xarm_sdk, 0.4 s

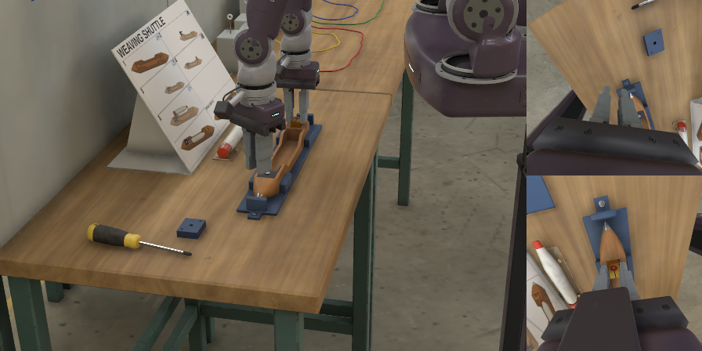R 363 -248 62, -1 1 -100, -98 21 1, 21. L 424 152 133, 0 0 -100, 70 -72 0, 18. Base. Camera 329 1565 793, 6 -90 -43, -100 -5 -3
right.set_servo_cartesian([363.2, -247.6, 62.3, 179.6, 0.3, -102.3])
right.set_gripper_position(189)
left.set_servo_cartesian([424.5, 151.7, 133.2, 179.9, 0.2, 44.3])
left.set_gripper_position(162)
base.move(0.0, 0.0, 0.0)

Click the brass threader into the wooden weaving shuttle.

right.set_servo_cartesian([363.4, -247.3, 58.4, 179.7, 0.3, -102.4])
right.set_gripper_position(3)
left.set_servo_cartesian([424.3, 151.8, 133.2, 180.0, 0.1, 44.3])
